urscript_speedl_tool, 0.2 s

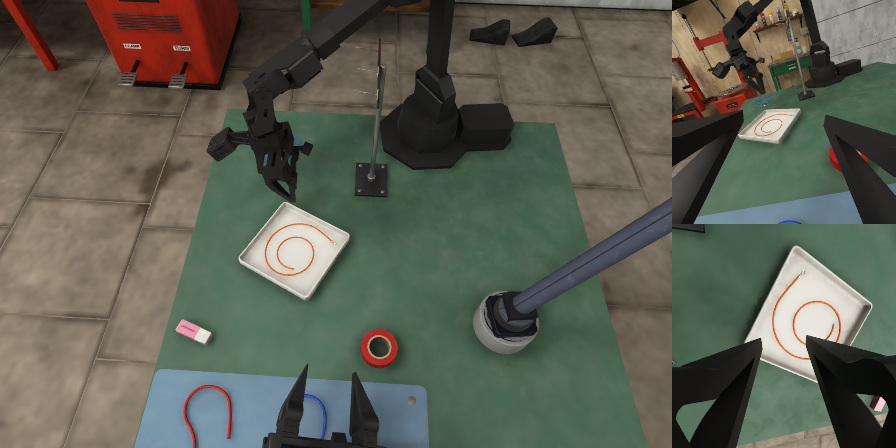R -84 661 501, 17 96 -24, 2 -25 -97, 36. L -8 609 148, 4 8 100, 94 34 -6, 66. Camera 767, 0 84 54, 100 0 0

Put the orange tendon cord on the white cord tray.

halt
